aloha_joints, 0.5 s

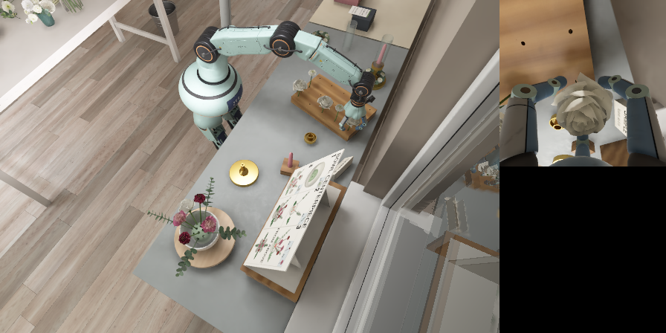R joints -5 59 51 -1 64 64, 665 54 88, 0 0 -100, 52 -86 0, 55, tips 0 -36 147, 30 17 147, -30 17 147. Torso joints 303. Base. Camera 760 -884 1236, -30 40 -87, 87 49 -7
[-0.082, 1.031, 0.890, -0.014, 1.117, 1.113, 0.38, 0.000, -0.036, 0.147, 0.030, 0.017, 0.147, -0.030, 0.017, 0.147, 0.303, 0.000, 0.000, 0.000]

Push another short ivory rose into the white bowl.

[-0.081, 1.041, 0.894, -0.014, 1.102, 1.113, 0.29, 0.000, -0.029, 0.146, 0.023, 0.013, 0.146, -0.023, 0.013, 0.146, 0.303, 0.000, 0.000, 0.000]
